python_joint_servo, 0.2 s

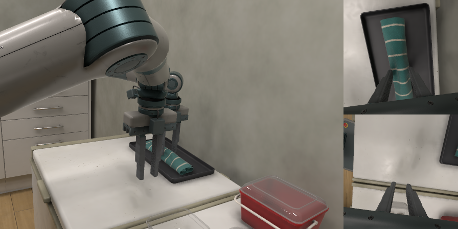R joints 119 11 -119 91 -60 70 -34, 610 -11 112, 0 0 -100, 98 19 0, 30. L joints 101 26 -114 57 109 -80 -52, 781 279 40, 0 -1 -100, 98 20 0, 45. Torso joints 567. Base. Camera 385 -694 483, 36 89 -28, 93 -36 8
right.servo_j([2.078, 0.196, -2.076, 1.583, -1.048, 1.215, -0.600])
right.gripper.move(0.030)
left.servo_j([1.770, 0.457, -1.987, 0.987, 1.906, -1.396, -0.901])
left.gripper.move(0.045)
torso.move(0.567)
base.move(0.000, 0.000, 0.000)

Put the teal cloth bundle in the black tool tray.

right.servo_j([2.079, 0.197, -2.076, 1.585, -1.048, 1.215, -0.599])
left.servo_j([1.817, 0.464, -1.968, 0.998, 1.913, -1.449, -0.894])
